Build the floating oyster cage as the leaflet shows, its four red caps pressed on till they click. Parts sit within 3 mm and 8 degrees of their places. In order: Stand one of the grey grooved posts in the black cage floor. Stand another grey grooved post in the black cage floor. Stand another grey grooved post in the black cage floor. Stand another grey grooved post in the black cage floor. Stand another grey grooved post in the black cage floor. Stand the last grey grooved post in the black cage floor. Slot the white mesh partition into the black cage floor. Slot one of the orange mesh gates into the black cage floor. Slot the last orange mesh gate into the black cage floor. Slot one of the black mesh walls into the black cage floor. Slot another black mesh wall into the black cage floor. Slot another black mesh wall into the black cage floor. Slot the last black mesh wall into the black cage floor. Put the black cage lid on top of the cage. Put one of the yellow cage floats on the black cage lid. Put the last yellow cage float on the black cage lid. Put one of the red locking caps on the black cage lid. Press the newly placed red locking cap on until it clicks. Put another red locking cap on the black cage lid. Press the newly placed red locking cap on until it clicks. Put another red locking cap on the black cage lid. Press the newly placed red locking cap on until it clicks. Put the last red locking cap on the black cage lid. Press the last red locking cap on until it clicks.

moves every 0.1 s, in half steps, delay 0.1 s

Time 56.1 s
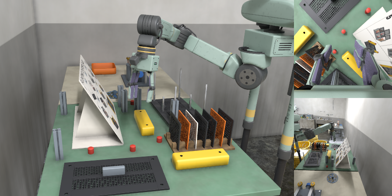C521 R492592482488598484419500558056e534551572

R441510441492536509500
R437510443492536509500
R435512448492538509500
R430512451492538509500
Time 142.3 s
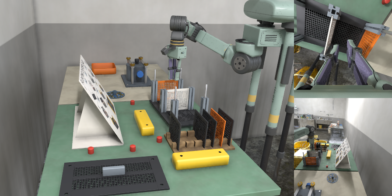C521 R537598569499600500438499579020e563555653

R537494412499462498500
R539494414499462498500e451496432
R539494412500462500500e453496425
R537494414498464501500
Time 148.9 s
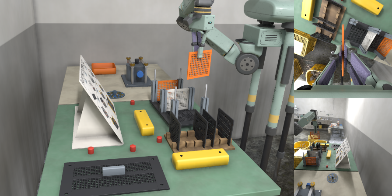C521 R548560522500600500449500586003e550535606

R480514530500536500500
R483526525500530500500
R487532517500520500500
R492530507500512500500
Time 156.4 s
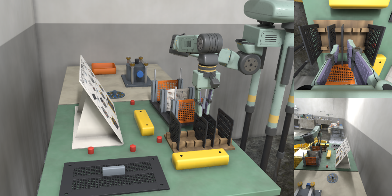C521 R552607490500600500402500480020e539563578

R500542500
R499536498
R500526500
R500512500
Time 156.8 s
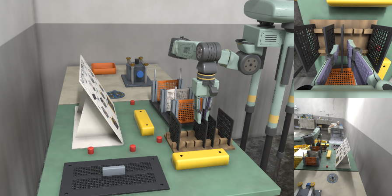C521 R552614490500600501402500480020e538567578

hold
hold
R500500500499500503480
hold
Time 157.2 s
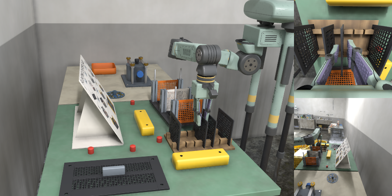C521 R552615490500600500402500480020e538567579

R500500500500500500500
hold
hold
hold
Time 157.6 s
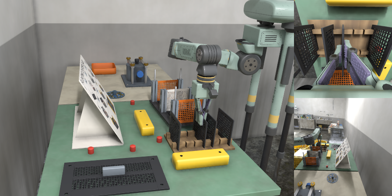C521 R552615490500600500402500480003e538567579

hold
hold
R500490500
R500476500
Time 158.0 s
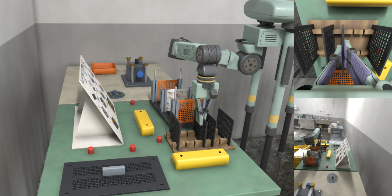C521 R552615490500600500402500480003e538566579

R501456502e503486497
R499438504
R500418513e512446511
R500404525e518422524
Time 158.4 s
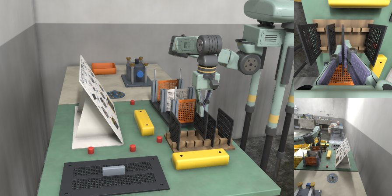C521 R552603492500600500402500480003e540560579

R499400536
R500410538
R499428549502498499500
R498446572
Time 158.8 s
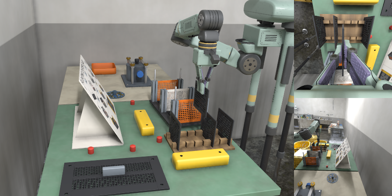C521 R552584500499600500402499479003e542549586

R497458594
R496464604500498500500
R495464609
R497464606501498497500
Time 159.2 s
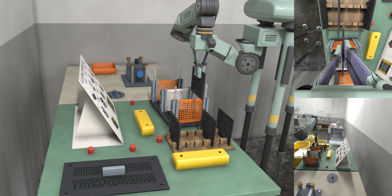C521 R552575521499600499402499478003e544547605

R497464606504496499500e524490593
R497464608e536480598
R497462608502498499500e537490595
R496462611e546488597
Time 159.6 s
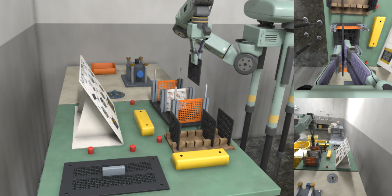C521 R551567543499600500403499476003e550544625

R495464609501498497500e554488594
R498464610e561486592
R497474608502496499500e569492589
R496490611e576498591
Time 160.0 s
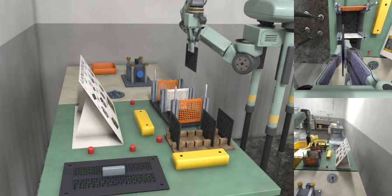C521 R551560566499600500403499474003e563542644

R496512598e578502584
R497532568e567500564
R498540534502498499500e540506538
R498532513
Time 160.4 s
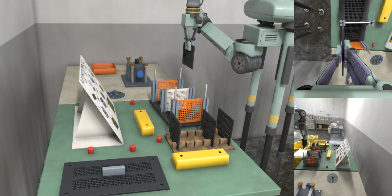C521 R550565581500600500404500473003e576543658

R499520503
R500508500
hold
hold
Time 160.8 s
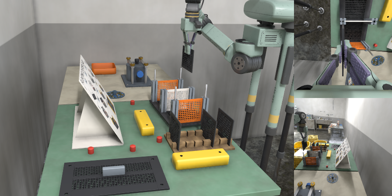C521 R550568581500600501404500473003e576544659

hold
R500512500
R500528500
R499548503
R498560501
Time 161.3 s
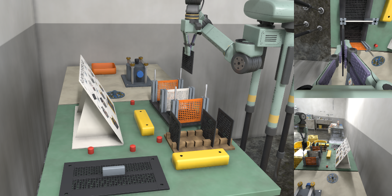C521 R550572581500600501404500473003e576547661

R500560500
R500552500
R500534500
R500520500
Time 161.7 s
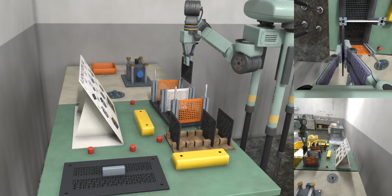C521 R550584582500600501404500473003e575553663

R500514500e510494505
R500512500e514488506
Re511488503
R500502500
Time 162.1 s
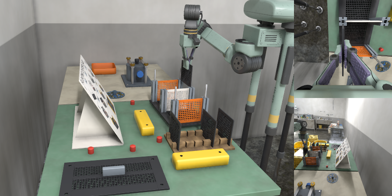C521 R550587581500600501404500473003e577551664

hold
hold
R500514500
R500530500
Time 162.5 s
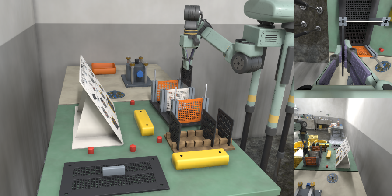C521 R550588582500600501404500473003e577552664

R500548500
R500560500
R500568500
R500566500498502501500
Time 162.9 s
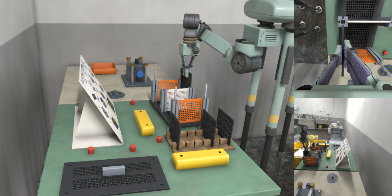C521 R550600582500600501404500473003e576557666

R500564500
R500560500
R500544500
R501526502
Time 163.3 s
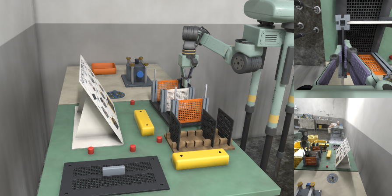C521 R550612581500600500404500474003e576563667

hold
R500502500
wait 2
R500500500500500500514
hold
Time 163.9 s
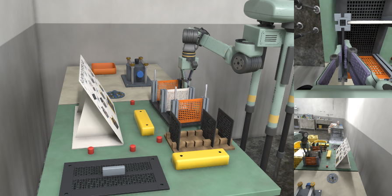C521 R550613582500600500404500474003e576564668

hold
hold
hold
hold
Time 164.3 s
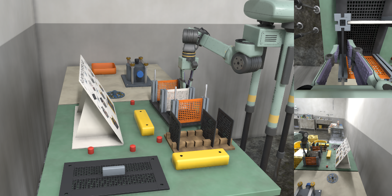C521 R550613582500600500404500474020e576564668

R500492500
R500478500
R501462496
R503448489
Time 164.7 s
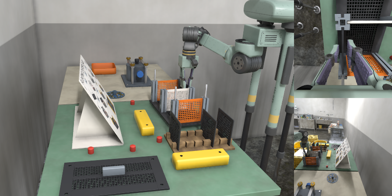C521 R550609581500600500404500474020e576562667

R509442470
R520446439
R527450415500502500500
R530450404
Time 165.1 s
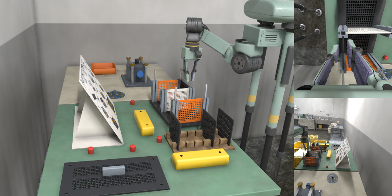C521 R554597570499600500403499474020e569551658

R530450404500502500500
R532450404500502500500e442464405
R533460399499504498500e431492396
R532476397e435498391
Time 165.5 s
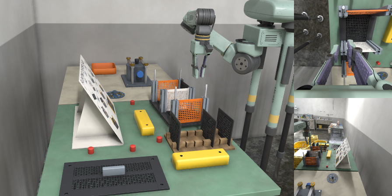C521 R560587549500600501403500476020e557543637

R533488393e443500384
R534496392498502501500e453500381
R533506395e459512381
R534516397498502501500e466518383
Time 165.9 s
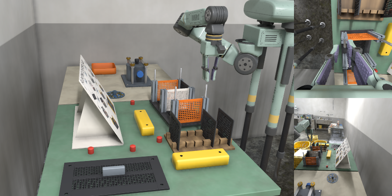C521 R567585527500600501403500477020e547543612

R533536399498504501500e479516391
R529554407
R526566412498502501500e492520410
R525570414e484548406
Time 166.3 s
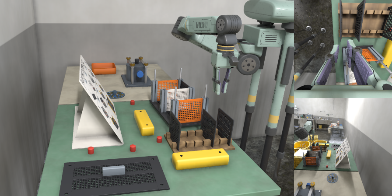C521 R574595507500600501402500479020e543546590

R521564428e487552420
R514550451498502501500e494536449
R505530477
hold
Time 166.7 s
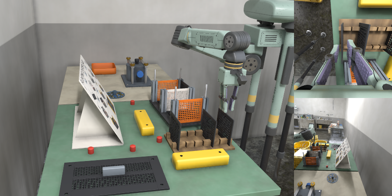C521 R577605495500600501402500480020e542554578

R499504498
R500500500
hold
R498504501
R500514500
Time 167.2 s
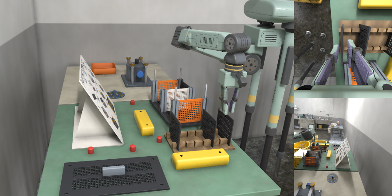C521 R577606495500600500402499480020e542554578

R500528500
R500540500
R498540501
R500532500
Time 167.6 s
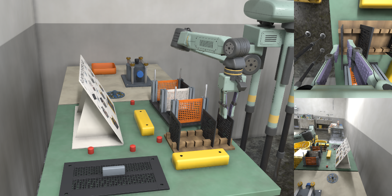C521 R577612495500600500402500480020e541557578

R500518500
R501508502
hold
R500500500
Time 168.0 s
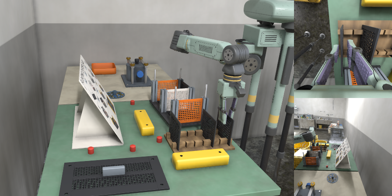C521 R577616495500600500402500480020e540558578

R499500498499500498480
hold
R500500500
hold
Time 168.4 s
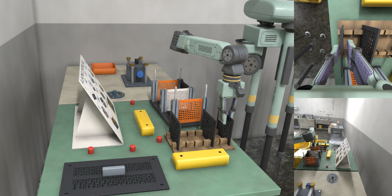C521 R577616495500600500402500480013e540558578

hold
hold
hold
hold
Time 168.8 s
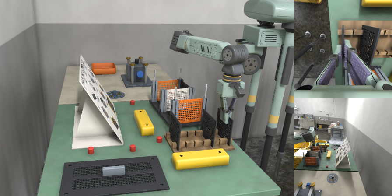C521 R577616495500600500402500480003e540558578

R500490500
R500476500
R499454503
R498436507
